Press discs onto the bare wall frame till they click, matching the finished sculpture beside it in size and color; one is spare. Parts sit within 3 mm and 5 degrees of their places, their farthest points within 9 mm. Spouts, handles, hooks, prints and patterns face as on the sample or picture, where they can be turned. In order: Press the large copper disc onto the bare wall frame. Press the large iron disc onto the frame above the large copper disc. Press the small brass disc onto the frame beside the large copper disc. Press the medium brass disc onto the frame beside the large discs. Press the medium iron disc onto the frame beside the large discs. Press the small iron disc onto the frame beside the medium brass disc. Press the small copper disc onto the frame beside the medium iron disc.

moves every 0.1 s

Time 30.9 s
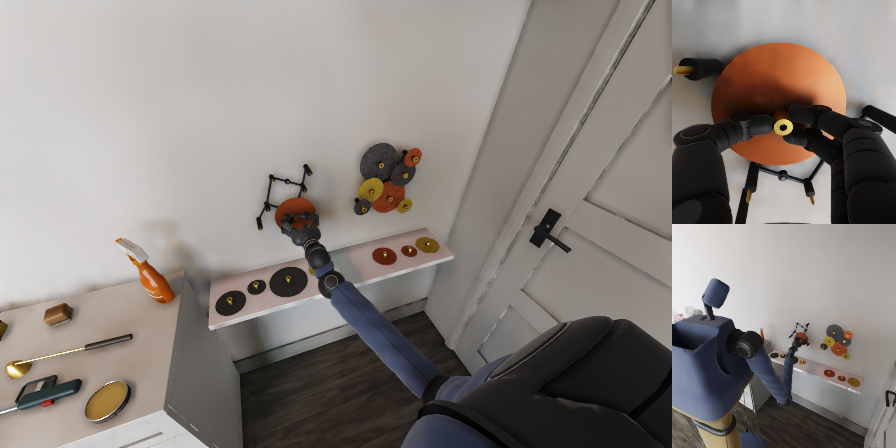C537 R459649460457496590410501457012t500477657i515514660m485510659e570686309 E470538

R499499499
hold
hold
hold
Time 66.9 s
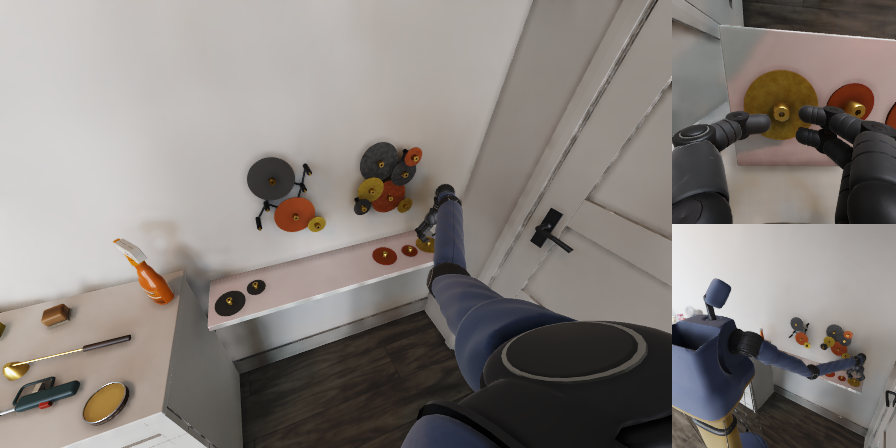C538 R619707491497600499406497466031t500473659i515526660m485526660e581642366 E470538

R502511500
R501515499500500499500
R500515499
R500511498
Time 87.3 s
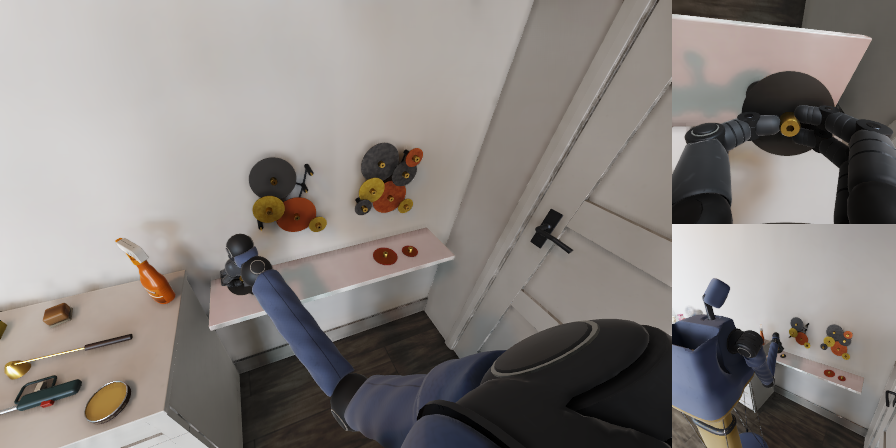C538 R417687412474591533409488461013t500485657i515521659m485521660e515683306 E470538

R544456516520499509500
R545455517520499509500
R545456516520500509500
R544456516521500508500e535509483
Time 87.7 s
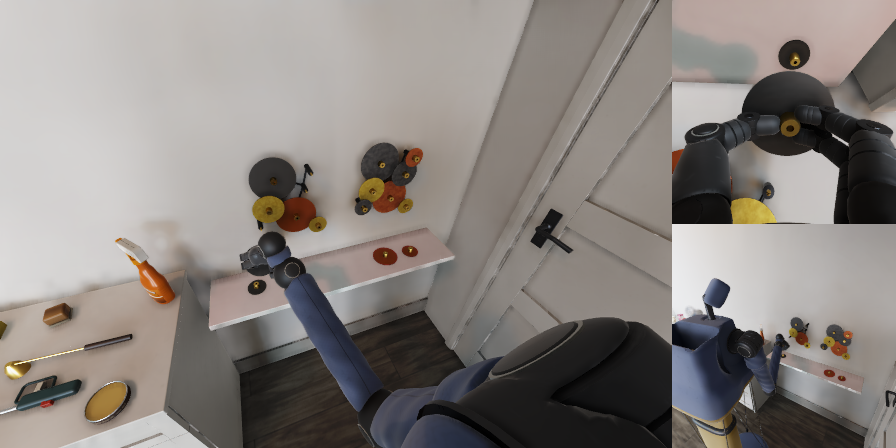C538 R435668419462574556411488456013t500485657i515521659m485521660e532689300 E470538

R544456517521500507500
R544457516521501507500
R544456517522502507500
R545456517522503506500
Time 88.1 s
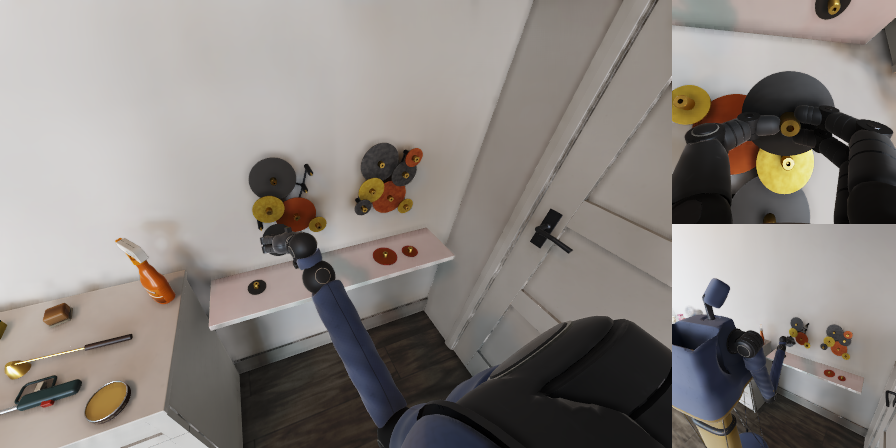C538 R453649427456550575412492454013t500485657i515521659m485521660e543692292 E470538

R545457518522504506500e544501496
R544457519522504507500e537501495
R541457521521504507500e529500496
R534462526520505506500
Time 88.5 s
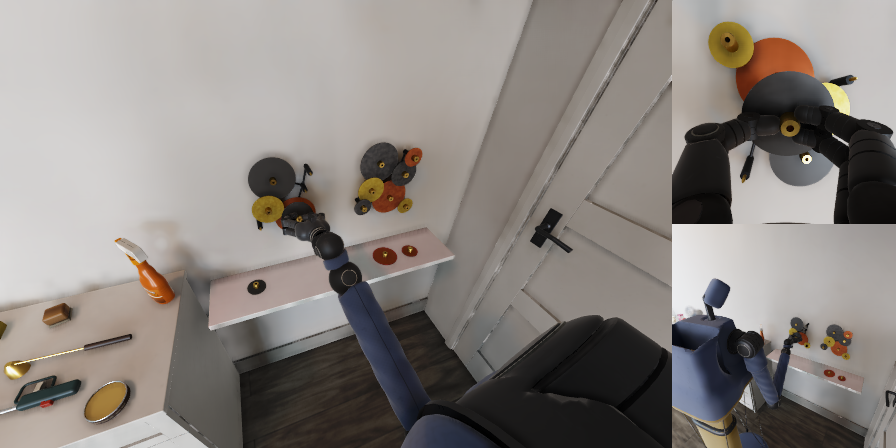C538 R471631435457522587410497456013t500485657i515521659m485521660e558692291 E470538

R525468532518505506500
R512479533514504505500
R503487530509502503500
R497494521
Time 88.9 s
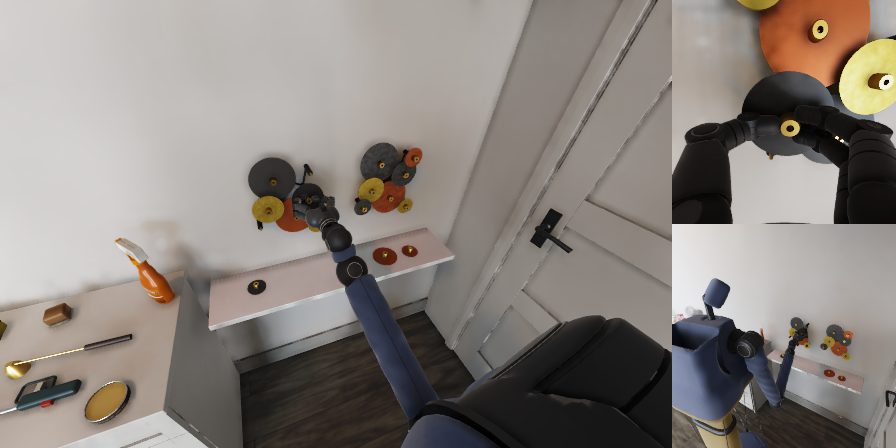C538 R477621449460502592408499460013t500485657i515521659m485521660e560690296 E470538

R497497512502501501500
R498498504
R498498500
hold
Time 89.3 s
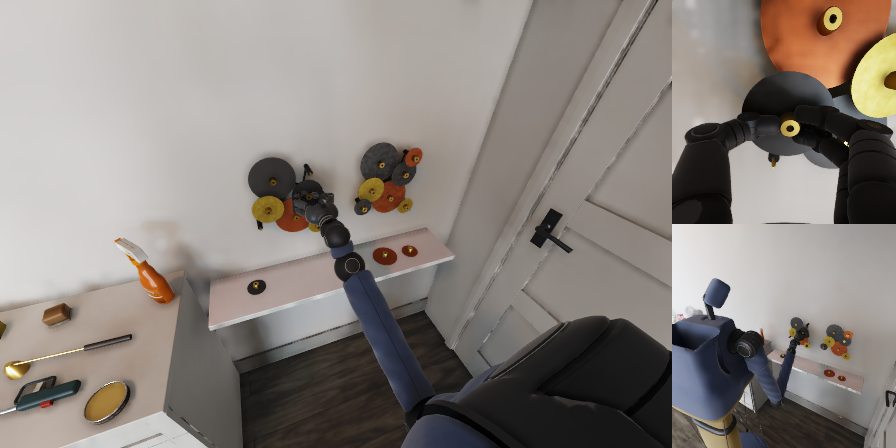C538 R477620453461500592408499461013t500485657i515521659m485521660e559690298 E470538

hold
hold
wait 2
R499497499500501499500
R498497500501502499500
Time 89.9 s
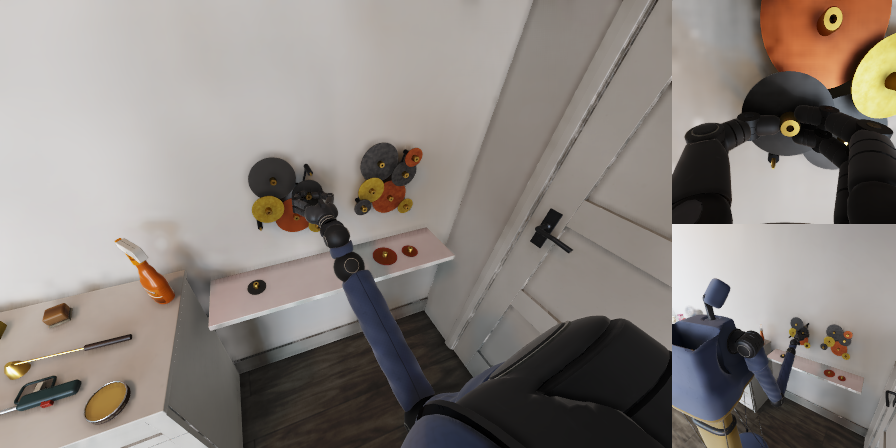C538 R476620453461500592408500461013t500485657i515521659m485521660e558690298 E470538

R497497502
R497498503t500507497m500492496
R498498504
R498498504
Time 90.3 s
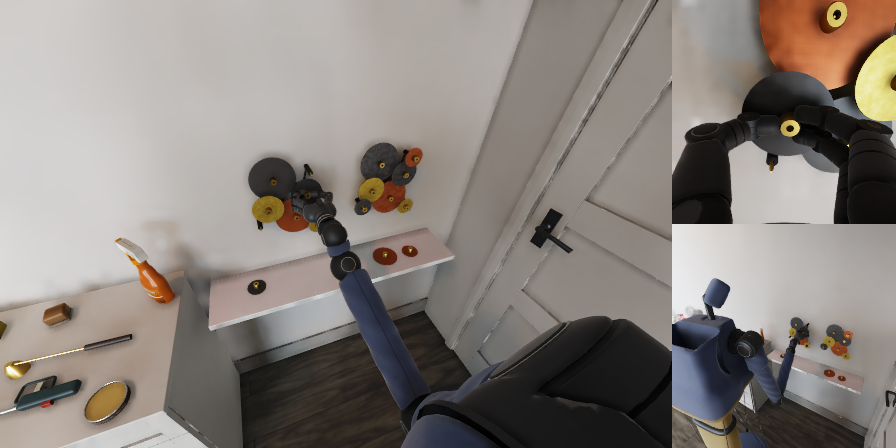C538 R476620455462500593407500462013t500485657i515521659m485521660e556690299 E470538

R498498504
R498498504
R498498503e496499505
R498498503
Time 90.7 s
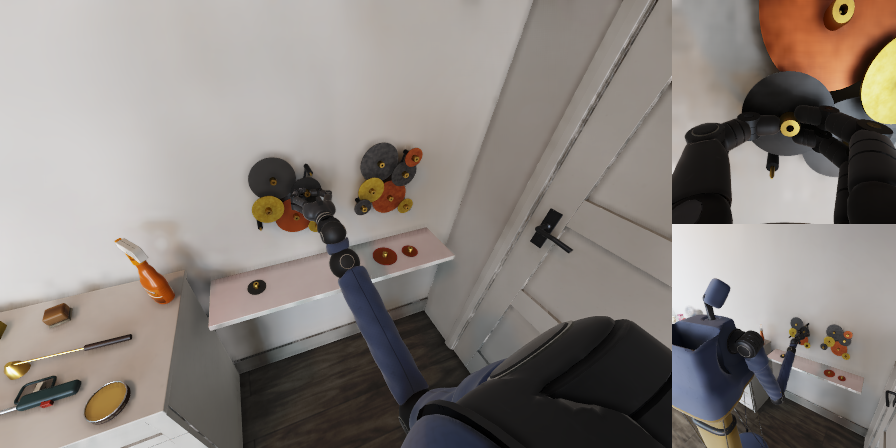C538 R475620457462499593407500462013t500485657i515521659m485521660e555689301 E470538

R497498503
R497498504
R498498503
R498498503
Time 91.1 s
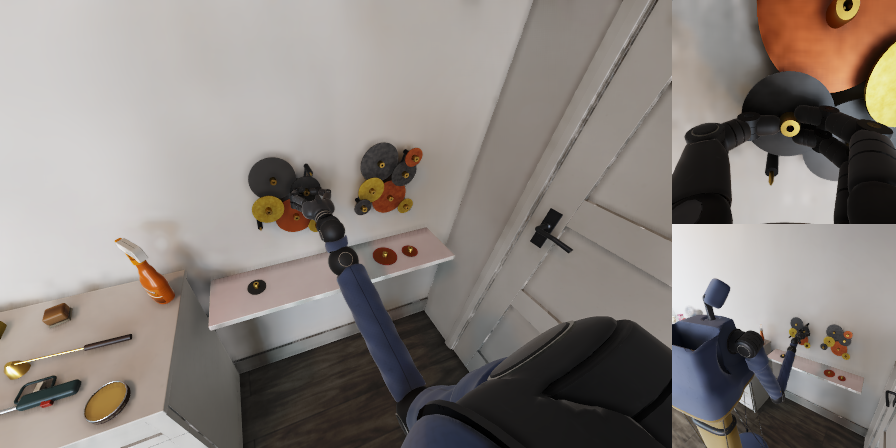C538 R474620459462500593407500462013t500485657i515521659m485521659e554689303 E470538

R498498504
R497498505
R497499506
R496499507
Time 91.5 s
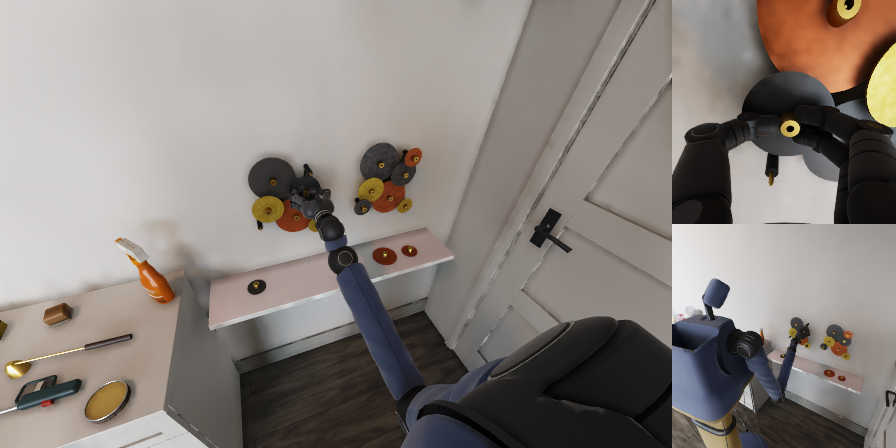C537 R474620460462499593407500462013t500485657i515521659m485521659e554689304 E470538

R496499508
R496499510
R499499500
hold
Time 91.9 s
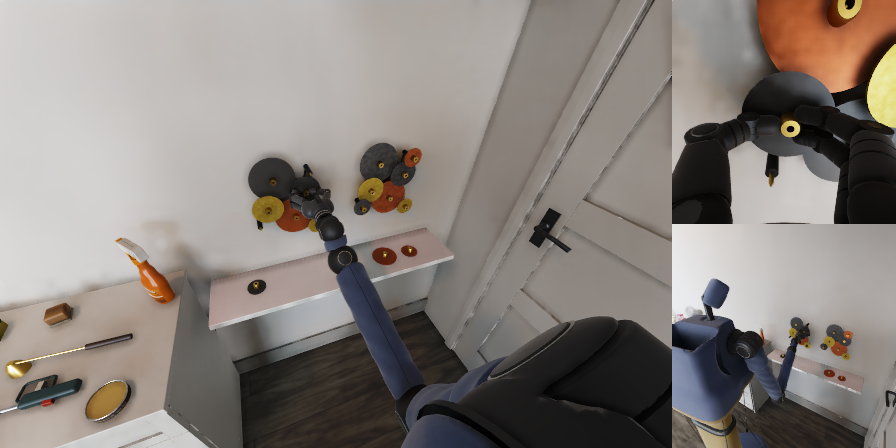C537 R474620461463499593407500463013t500486657i515521659m485521659e553689305 E470538

hold
hold
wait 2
R498499500
R499499498
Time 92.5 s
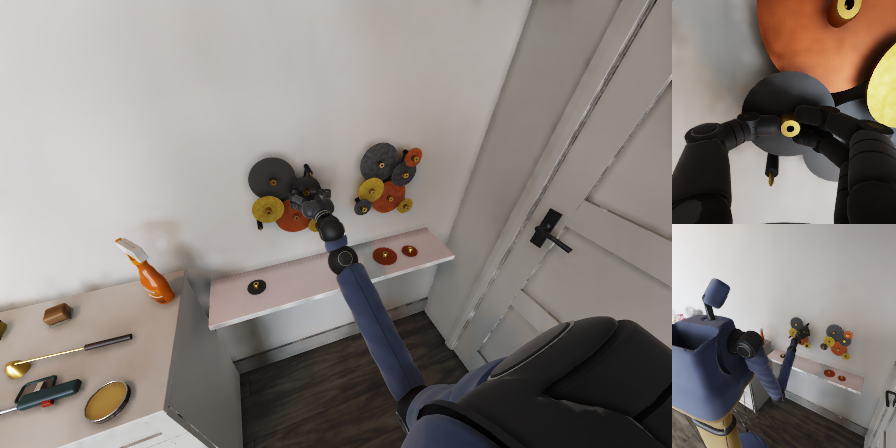C538 R474620460463499593407500463013t500485657i515521659m485521659e554689304 E470538

R500499496
R500499495
hold
Rt500507496i500493497
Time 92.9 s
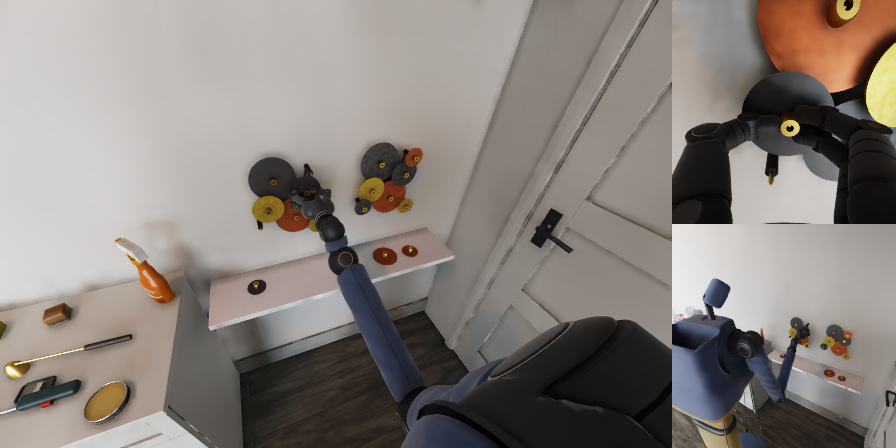C538 R474620459463500593407500463013t500485657i515521659m485521660e554689303 E470538

R500499496
R500498498
hold
hold
hold
R500498498
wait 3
Rm500492497
Rt500503498i500497499m500496499
R501499496t500499500i500500501m500501500
Rt500498500i500502500m500502500
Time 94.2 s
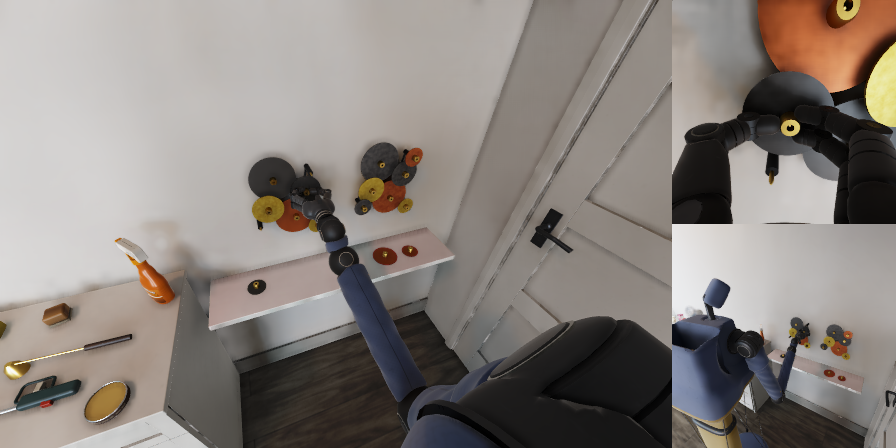C538 R475620459462499593407500462015t500484658i515522661m485522660e555689303 E470538

R500499496t500497500i500503499m500503499
Rt500496500i500504499m500504499
Rt500491501i500506500m500506500
Ri500504500m500504500
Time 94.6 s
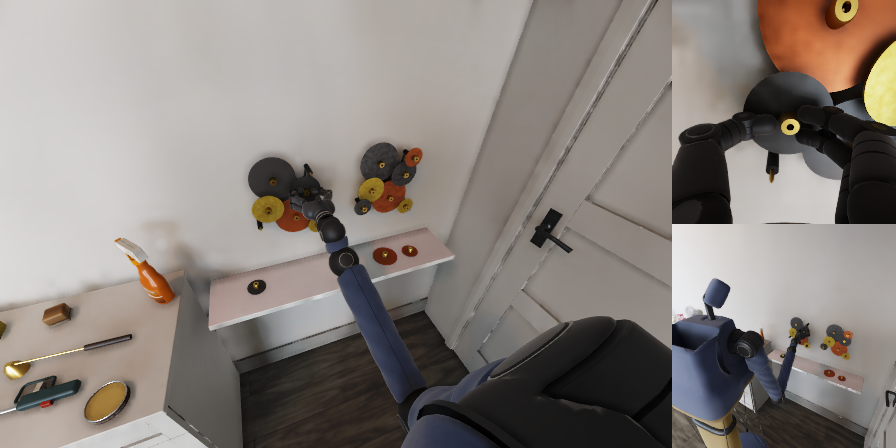C538 R474620458462499593407500462026t500478658i515527660m485527660e555689302 E470538

Rt500493500i500501500m500500501
Rt500496500i500499500
hold
hold
R500498498
